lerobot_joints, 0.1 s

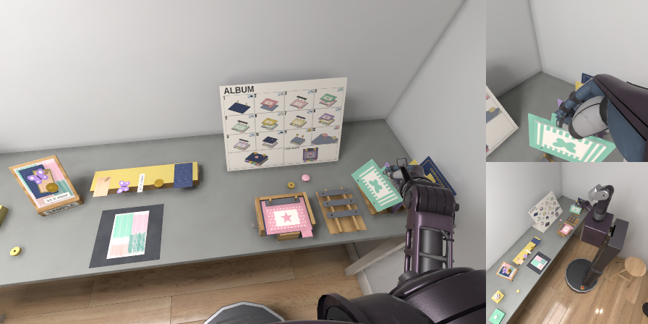R joints -15 19 40 113 15 -59 69, 372 -488 1038, 65 11 -75, 16 -99 0, 0, tips 13 35 103, 19 42 105, 5 43 104, -8 34 50, -18 34 45. Torso joints 864. Base. Camera 120 -21 1576, 57 -14 -81, -24 -97 0
{"j1.pos": -15.4, "j2.pos": 19.5, "j3.pos": 40.3, "j4.pos": 112.9, "j5.pos": 15.3, "j6.pos": -59.0, "j7.pos": 68.9, "grip.pos": 0, "thumb_x.pos": 12.6, "thumb_y.pos": 34.5, "thumb_z.pos": 103.1, "index_x.pos": 19.5, "index_y.pos": 42.4, "index_z.pos": 105.1, "middle_x.pos": 4.7, "middle_y.pos": 42.9, "middle_z.pos": 104.0, "ring_x.pos": -8.2, "ring_y.pos": 33.8, "ring_z.pos": 49.6, "little_x.pos": -17.9, "little_y.pos": 33.5, "little_z.pos": 44.7, "t1.pos": 864.4, "forward.pos": 0.0, "left.pos": 0.0, "turn_left.pos": 0.0}

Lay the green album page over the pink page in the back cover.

{"j1.pos": -26.3, "j2.pos": 21.1, "j3.pos": 42.2, "j4.pos": 113.1, "j5.pos": 36.0, "j6.pos": -43.7, "j7.pos": 61.1, "grip.pos": 0, "thumb_x.pos": 18.9, "thumb_y.pos": 69.8, "thumb_z.pos": 79.3, "index_x.pos": 14.0, "index_y.pos": 21.6, "index_z.pos": 93.0, "middle_x.pos": 3.3, "middle_y.pos": 26.3, "middle_z.pos": 92.9, "ring_x.pos": -8.2, "ring_y.pos": 34.8, "ring_z.pos": 47.6, "little_x.pos": -17.9, "little_y.pos": 34.5, "little_z.pos": 42.7, "t1.pos": 864.4, "forward.pos": 0.0, "left.pos": 0.0, "turn_left.pos": 0.0}
